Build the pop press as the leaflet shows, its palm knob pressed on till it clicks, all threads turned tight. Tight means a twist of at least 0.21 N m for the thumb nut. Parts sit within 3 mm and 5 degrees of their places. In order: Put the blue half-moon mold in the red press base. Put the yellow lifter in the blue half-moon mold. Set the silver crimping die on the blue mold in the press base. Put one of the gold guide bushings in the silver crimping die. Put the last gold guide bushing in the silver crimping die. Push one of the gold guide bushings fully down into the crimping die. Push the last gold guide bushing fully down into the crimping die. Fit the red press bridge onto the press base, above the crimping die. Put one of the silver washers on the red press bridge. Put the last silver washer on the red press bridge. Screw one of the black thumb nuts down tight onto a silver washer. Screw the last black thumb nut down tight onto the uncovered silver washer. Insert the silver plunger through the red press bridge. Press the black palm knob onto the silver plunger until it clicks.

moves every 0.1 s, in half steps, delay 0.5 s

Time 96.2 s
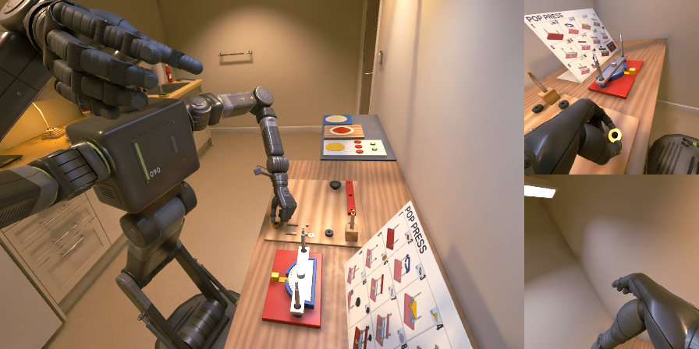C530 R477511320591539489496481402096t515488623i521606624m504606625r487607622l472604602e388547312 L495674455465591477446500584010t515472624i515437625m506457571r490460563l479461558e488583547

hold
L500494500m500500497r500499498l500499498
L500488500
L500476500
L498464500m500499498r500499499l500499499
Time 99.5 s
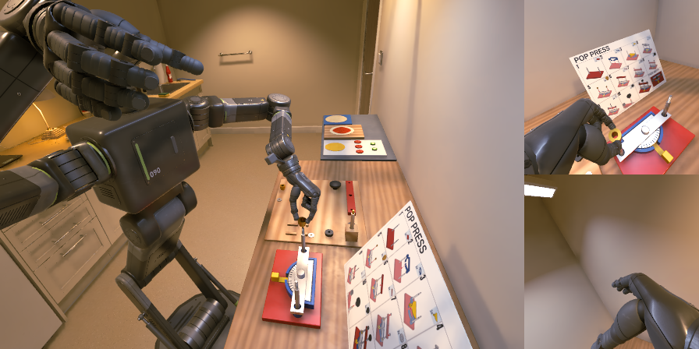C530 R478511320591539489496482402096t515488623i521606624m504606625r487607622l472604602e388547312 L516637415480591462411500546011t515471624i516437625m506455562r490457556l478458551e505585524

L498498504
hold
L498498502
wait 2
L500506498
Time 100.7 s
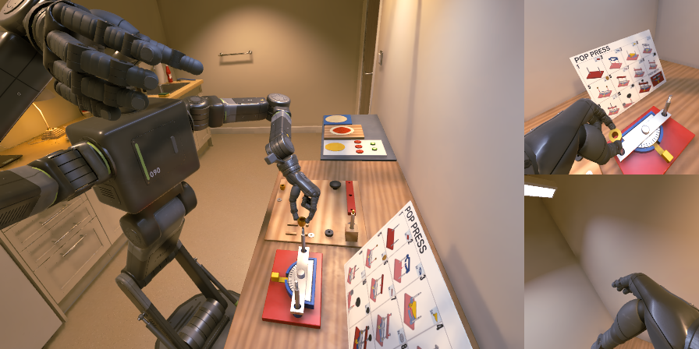C530 R478511320591539489496482402096t515488623i521606624m504606625r487607622l472604602e388547312 L516638415481591462411500546011t515472624i516437625m506455562r490457556l478458551e505585524

hold
hold
L500514500
L500530500
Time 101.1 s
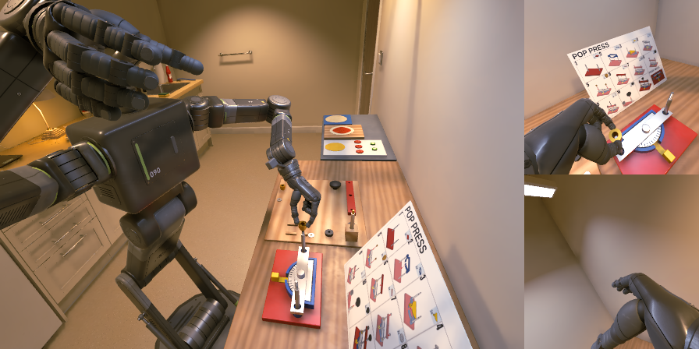C530 R478511320591539489496482402096t515488623i521606624m504606625r487607622l472604602e388547312 L516641415480591462411500546011t515472624i516437625m506455562r490457556l478458551e505587523

L498536500
L498526502
L498514502
L498504502
hold
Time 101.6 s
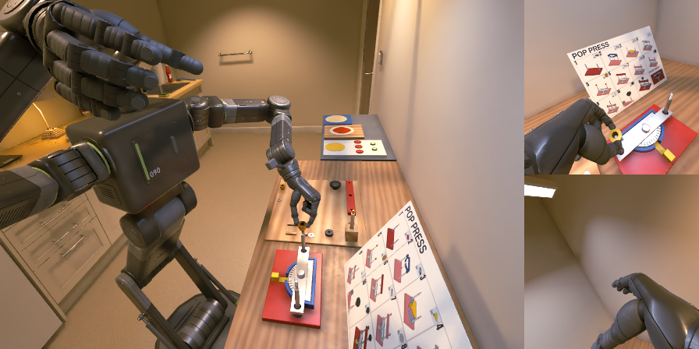C530 R478511320591539489496482402096t515488623i521606624m504606625r487607622l472604602e388547312 L516642415481591462411500546011t515472624i516437625m506455562r490457556l478458551e505588523

hold
L498522502
L498548502e498518492
L498566502
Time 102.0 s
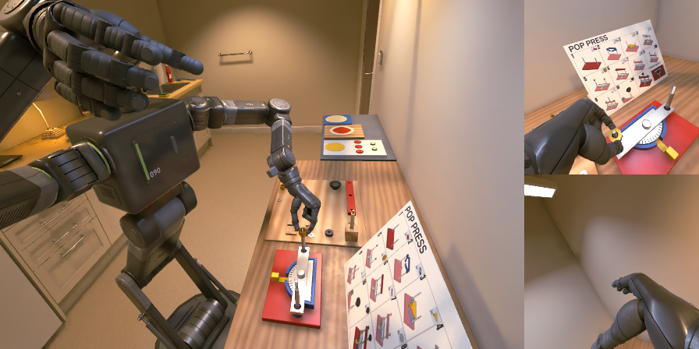C530 R478511320591539489496482402096t515488623i521606624m504606625r487607622l472604602e388547312 L516648415480591462411500546011t515471624i516437625m506455562r490457556l478458551e505591523

L498566502
L500554502
L502536502500500498500
L500518502496500492500
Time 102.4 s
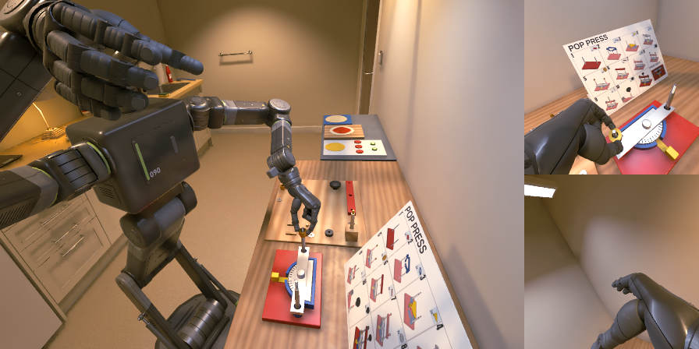C530 R478511320591539489496482402096t515488623i521606624m504606625r487607622l472604602e388547312 L516649415481591462411500546011t515471624i516436626m506455562r490457556l478458551e505591522

L498506502494498490500
L500500502502498504500
L502500500509500516500
L500502500504500506500
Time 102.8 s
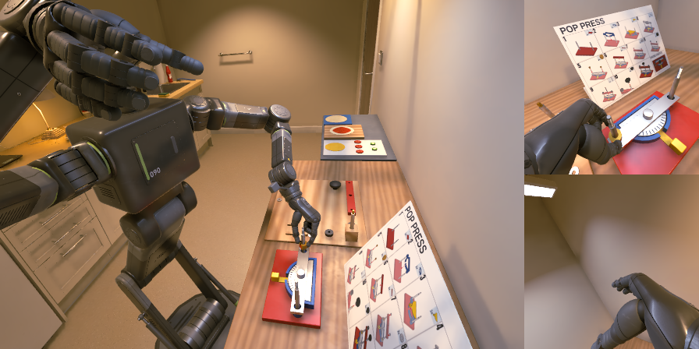C530 R478511320591539489496482402096t515488623i521606624m504606625r487607622l472604602e388547312 L516662415480591462411500546010t515471624i516436626m506455562r490457556l478458551e504597521

L496502502494500488500e494510508
L496502504496500492500
L498502502504500506500
L500500500
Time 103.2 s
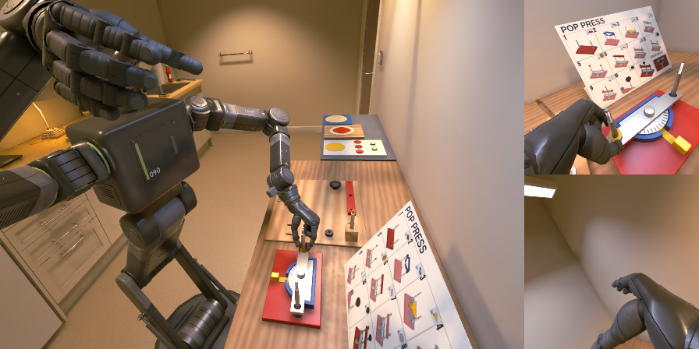C530 R477511320591539489496482402096t515488623i521606624m504606625r487607622l472604602e388547312 L516664415483590461411503545010t516471624i516436626m506455562r490457556l478458551e503599521

L498498500500500502500
hold
hold
hold
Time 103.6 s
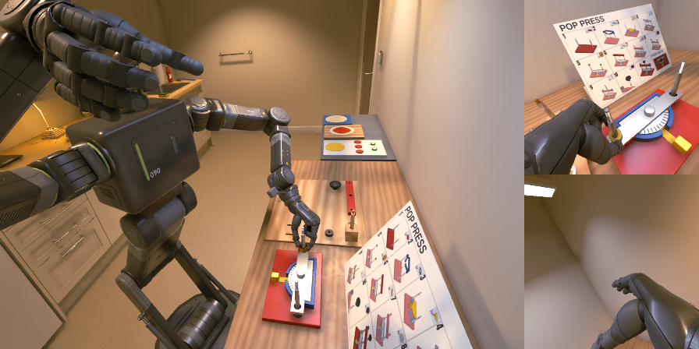C530 R478511320591539489496482402096t515488623i521606624m504606625r487607622l472604602e388547312 L516665415483591461411503546010t516471624i516437626m506455562r490457556l478458551e503599521

hold
Lt500488497i501513496
Lt500496499i500504499
Lt500501500i500499500
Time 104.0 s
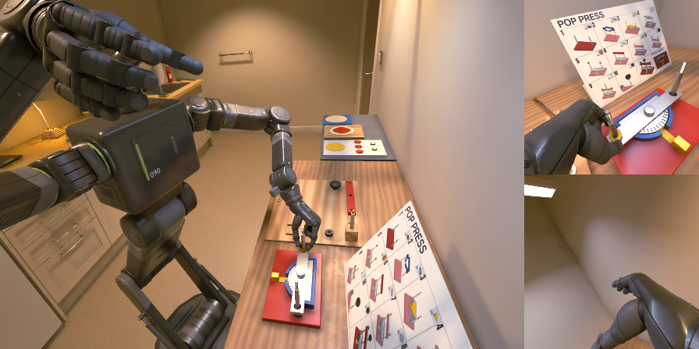C530 R478511320591539489496482402096t515488623i521606624m504606625r487607622l472604602e388547312 L516665415480591462411499545011t516471624i516437626m506455562r490457556l478458551e504598520

L498500502t501501500i501499500
Lt501502500i501499500
Lt500502500i500498500
Lt500505500i500494500m500500502r500501501l500501501
Lt499507500i499491500m500501506r500500503l501503503
Li499494500m500501508r500502506l501502505
Lm500501507r500501503l501501503
Lm500500505r500503504l500499504
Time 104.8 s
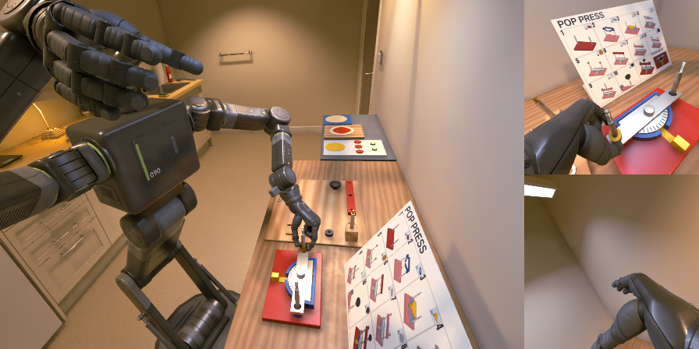C530 R478511320591539489496482402096t515488623i521606624m504606625r487607622l472604602e388547312 L516665415480591462411500546014t516474624i516434626m506455562r490457556l478458551e504598520

Lm500500504r500502504l500500503
Ll500500503
hold
L498496500r500499501l501500501
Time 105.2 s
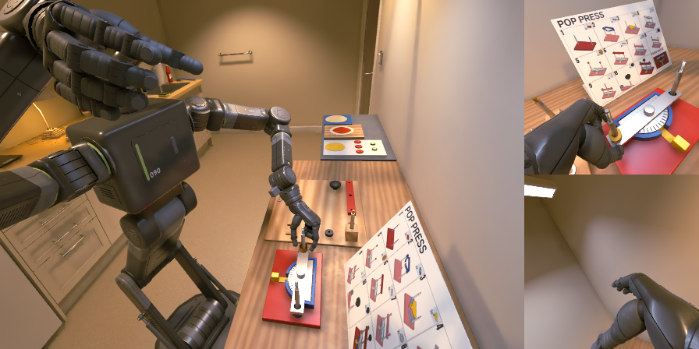C530 R478511320591539489496482402096t515488623i521606624m504606625r487607622l472604602e388547312 L516665415480591462411500546024t515480624i515426626m506457569r490458560l478460555e504598520

L498490500r500499501
L498480502r500499501
L500464502l500501501
L500450502
L500438500
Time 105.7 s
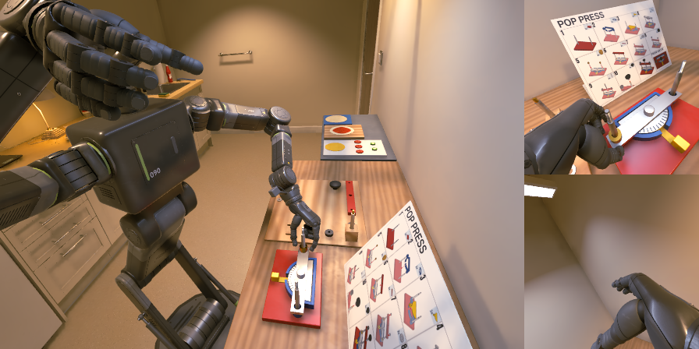C530 R478511320591539489496482402096t515488623i521606624m504606625r487607622l472604602e388547312 L516665415480591462411500546025t515481624i515426626m506457574r490461564l478460558e504598520

L498432502e508460506
L498424506500502498500
L497422518500504500500
L496438546500508500500
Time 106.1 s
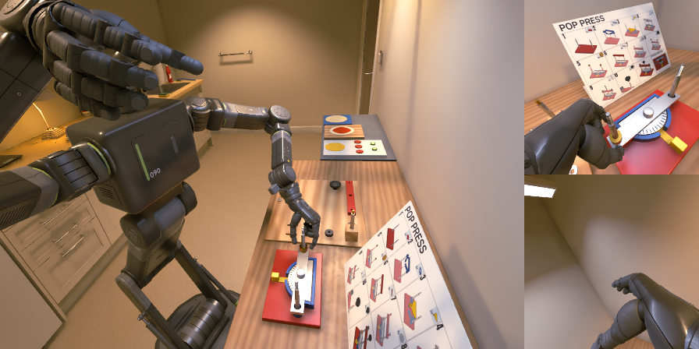C530 R478511320591539489496482402096t515488623i521606624m504606625r487607622l472604602e388547312 L516661415480590462411500546025t515481624i515426626m506457574r490460566l479461559e504597521

L493458576500512500500
L490480602500514500500
L487490616500516500500
L485500622500516500500
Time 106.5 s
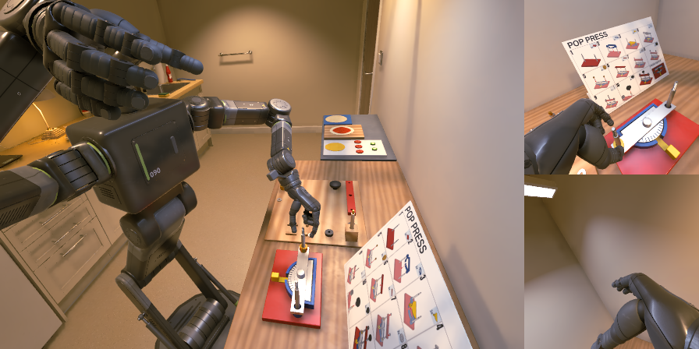C530 R478511320591539489496482402096t515488623i521606624m504606625r487607622l472604602e388547312 L516649415481591462411500546025t515481624i515426626m506457574r490460566l478461560e505590523

L485506622500516500500
L487510622500516502500
L487512618500518502500
L489516620500518500500
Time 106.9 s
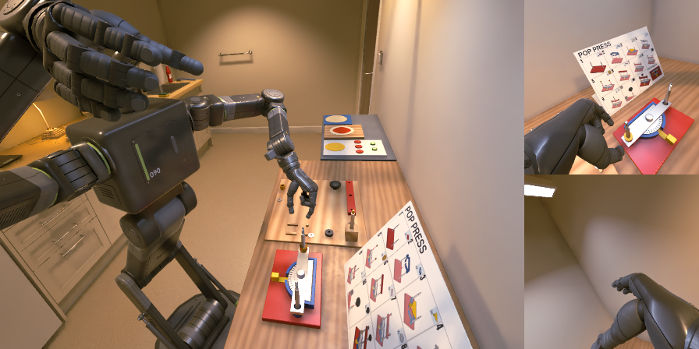C530 R478511320591539489496482402096t515488623i521606624m504606625r487607622l472604602e388547312 L515640428478591464414500552025t515481624i515426626m506457574r490460566l478461560e498582536

L487520618500518500500e418474541
L489522618502518500500e425482533
L489520616500518500500e431494525
L487524616500518500500e435502521
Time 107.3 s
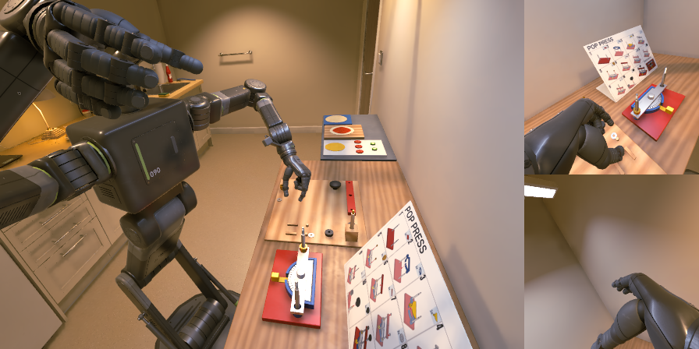C530 R477511320591539489496481402096t515488623i521606624m504606625r487607622l472604602e388547312 L512640449475591466420500559025t515481624i515426626m506457574r490460566l478461560e480575554

L487528616500518500500
L488530612500518500500
L488534612500518500500
L490540606500518500500
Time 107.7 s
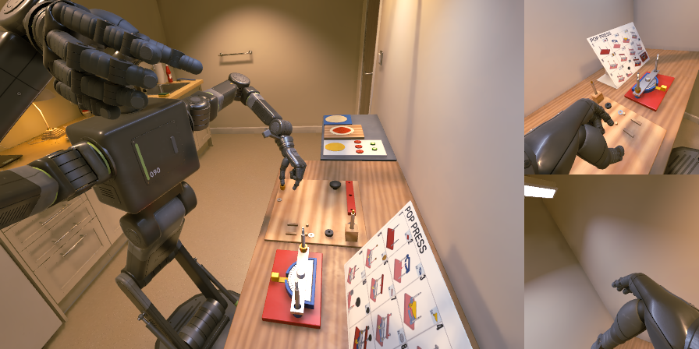C530 R477511320591539489496481402096t515488623i521606624m504606625r487607622l472604602e388547312 L510644476471591470428500569025t515481624i515426626m506457574r490460566l478461560e463569563

L490548600502516500500
L493552570502512500500
L496552540502508500500
L499534514
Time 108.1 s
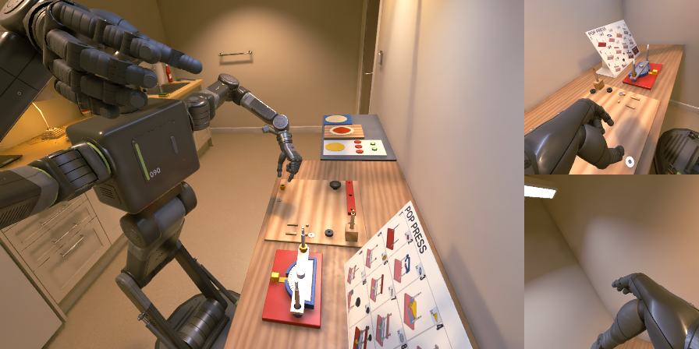C530 R477511321591539489496481402096t515488623i521606624m504606625r487607622l472604602e388547312 L507650499468591473436500577025t515481624i515426626m506457574r490460566l478461560e451570567

hold
hold
L500498496500502500500
hold
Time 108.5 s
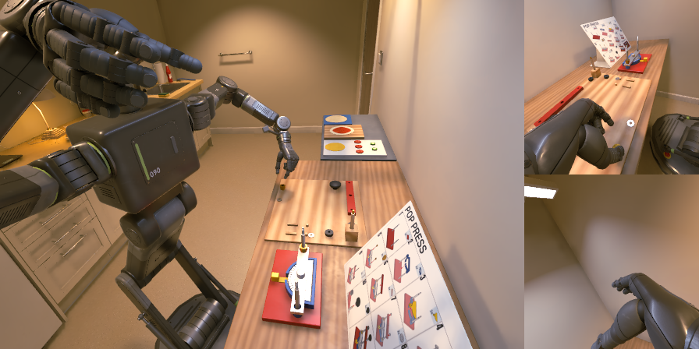C530 R477511321591539489496481402096t515488623i521606624m504606625r487607622l472604602e388547312 L505659519465591476444500583025t515481624i515426626m506457574r490460566l478461560e450573567

hold
hold
L500498498
hold
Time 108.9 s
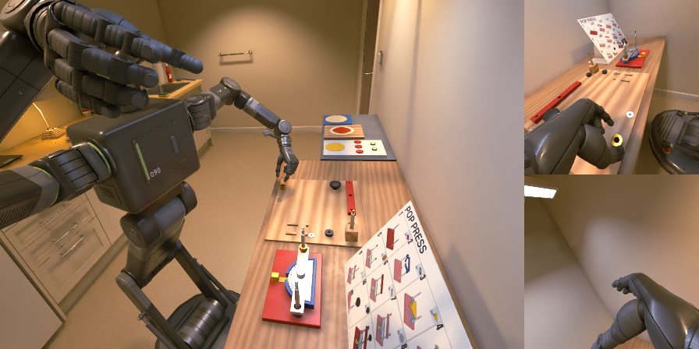C530 R477511321591539489496481402096t515488623i521606624m504606625r487607622l472604602e388547312 L505664521465591477445500584025t515481624i515426626m506457574r490460566l478461560e452574566

L500498496
hold
hold
L500498496
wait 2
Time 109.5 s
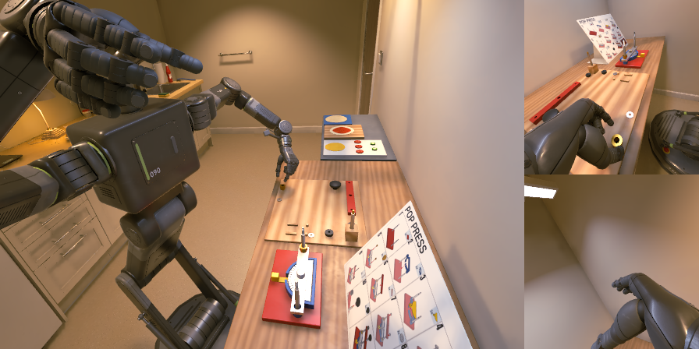C530 R477511321591539489496481402096t515488623i521606624m504606625r487607622l472604602e388547312 L505664521464591477446500584025t515481624i515426626m506457574r490460566l478461560e453574566

L502522496
L502546496
L504552496502498500500
L502540496
L502522496
hold
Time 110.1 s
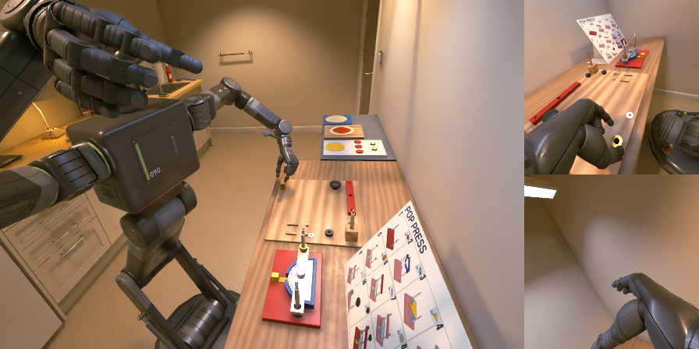C530 R477511321591539489496481402096t515488623i521606624m504606625r487607622l472604602e388547312 L505664520464591477446500584025t515481624i515426626m506457574r490460566l478461560e453574566

hold
hold
Lt500495500i500507500
hold
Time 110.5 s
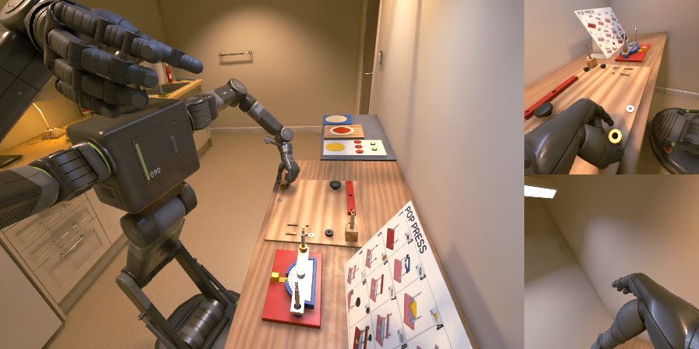C530 R478511321591539489496481402096t515488623i521606624m504606625r487607622l472604602e388547312 L506673520464590477445500584025t515481624i515426626m506457574r490460566l478461560e459576564

Lt500495500i500507500
Lt500496500i501507500
Lt500496500i501507500
Lt500496500i501507500
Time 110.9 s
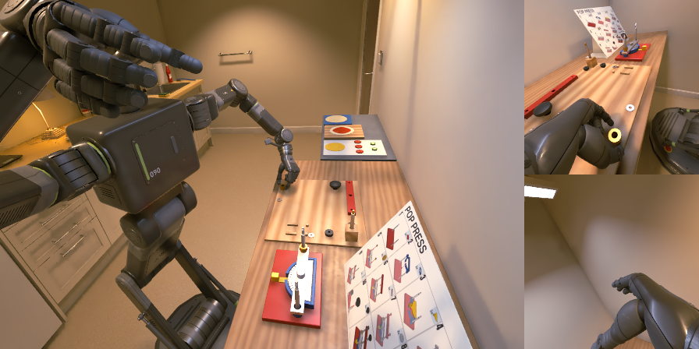C530 R477511321591539489496481402096t515488623i521606624m504606625r487607622l472604602e388547312 L506674520464591477445500584025t515481624i515426626m506457574r490460566l478461560e460576564

Lt500499500i500504499
Lt500493498i501509497m500500499r500500499l501500499
Lt501486496i502514495m500500497r500500497l501500497
Lt502481495i503517494
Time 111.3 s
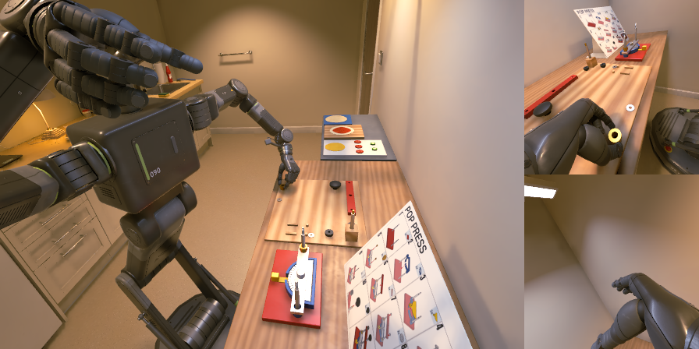C530 R477511321591539489496481402096t515488623i521606624m504606625r487607622l472604602e388547312 L506674520464591477445500584014t515475624i515435626m506457574r490460566l478461560e460576564

Lt502482495m500500497r500500497l501500497
L500498498t502481495i502517494m500500497r500500497l501499497
Lt502482495m500500497
Lm500500497r500500497l500500498
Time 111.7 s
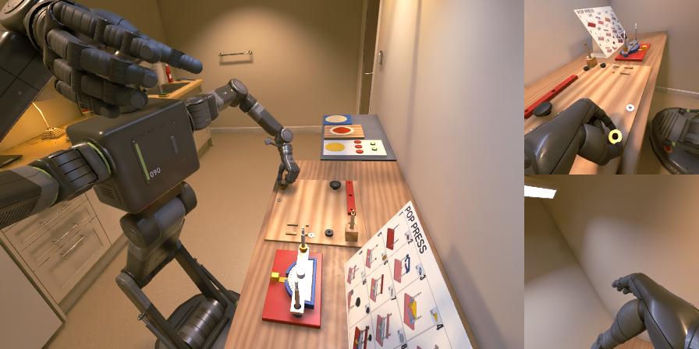C530 R477511321591539489496481402096t515488623i521606624m504606625r487607622l472604602e388547312 L506674520464591477445500584012t515474624i516439626m506457574r490460565l479461559e460576564

Lm500500497l500500498
Lm500500497r500499497l500500498
L500494498
L500488498m500500497r500499498l500499499
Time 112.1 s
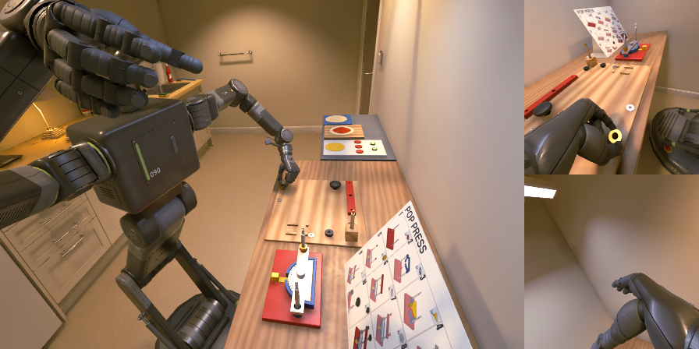C530 R477511321591539489496481402096t515488623i521606624m504606625r487607622l472604602e388547312 L506674520464591477445500584011t515473624i516439626m507456570r490460561l479461555e460576564

L500476498
L498464498
L498456498m500499499r499499499l500499499
L498456498
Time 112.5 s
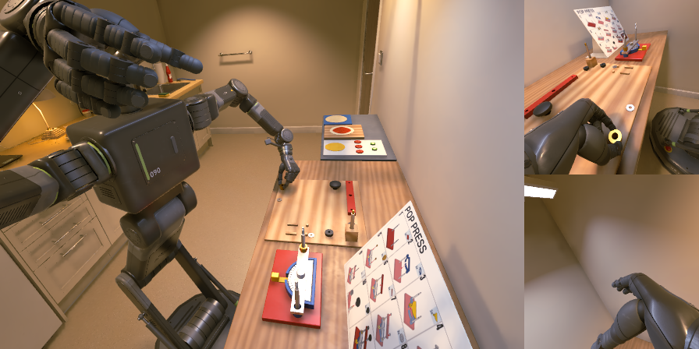C530 R477511321591539489496481402096t515488623i521606624m504606625r487607622l472604602e388547312 L506674520464591477445500584011t515473624i515439626m507456566r490459558l479460553e460576564

L500466498
L500482498
hold
hold
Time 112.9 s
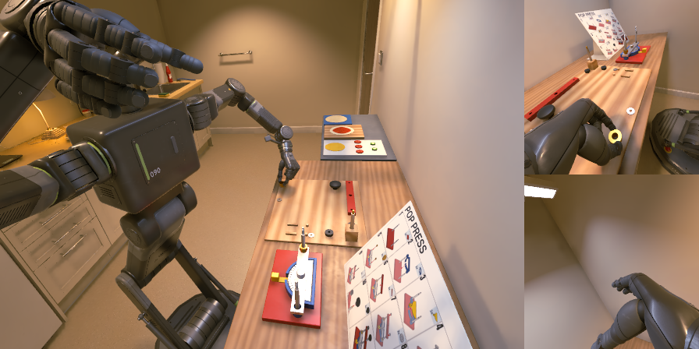C530 R477511321591539489496481402096t515488623i521606624m504606625r487607622l472604602e388547312 L506669520465591477445500584011t515473624i515439626m507456563r490459557l478459552e457575565

L501474484500498500500
L501450468500496500500
L500434438500492500500
L497436414500490500500
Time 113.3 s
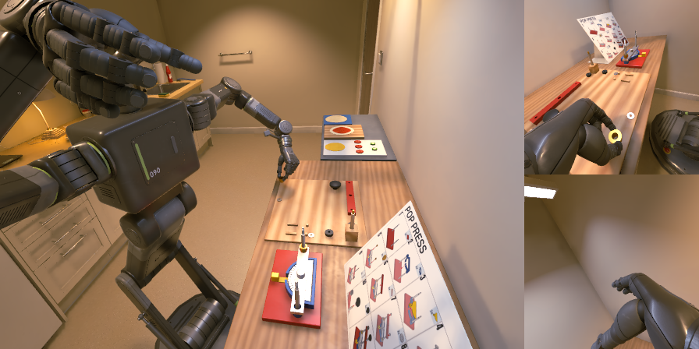C530 R477511321591539489496481402096t515488623i521606624m504606625r487607622l472604602e388547312 L506664520465591477445500584011t515473624i515439626m507455563r490458556l478459551e453574566

L498440394500490500500
L500448388500488500500
L501454382500488500500
L501460382498488500500
L501462380498488500500
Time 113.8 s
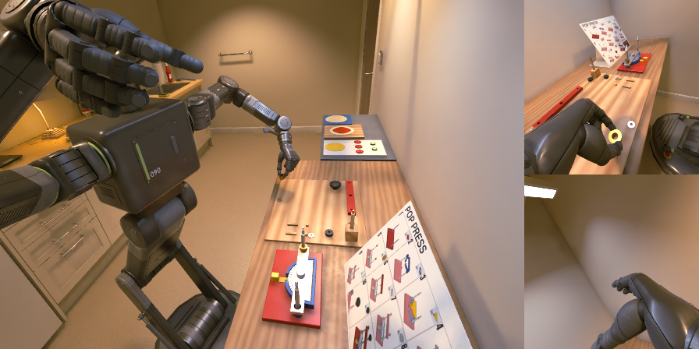C530 R477511321591539489496481402096t515488623i521606624m504606625r487607622l472604602e388547312 L506656514465591476443500582011t515473624i515439626m507455563r490458556l478459551e450571567

L501464380498488500500
L499468378500488500500
L499472380500488500500
L499472378500488500500
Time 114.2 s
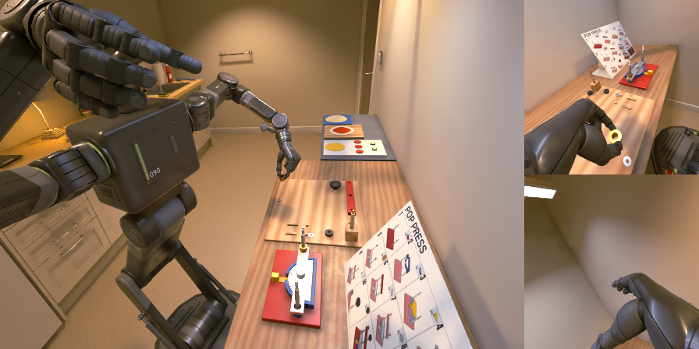C530 R477511320591539489496481402096t515488623i521606624m504606625r487607622l472604602e388547312 L506646493467591474437499578011t515473624i515439626m507455563r490458556l478459551e453568566

L501474378500486500500
L501476380500486500500e599534432
L501478378498486500500
L501478378498488500500
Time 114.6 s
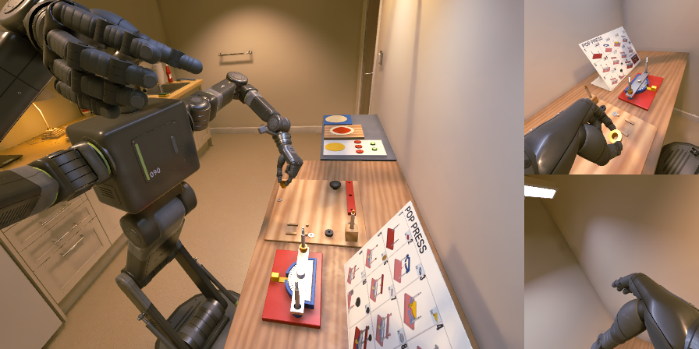C530 R477511320591539489496481402096t515488623i521606624m504606625r487607622l472604602e388547312 L506639470469591471432500573011t515473624i515439626m507455563r490458556l478459551e465568562

L499482376500488500500
L501482380500486500500
L499484378500486500500e575526377
L499486378500488500500e563522368
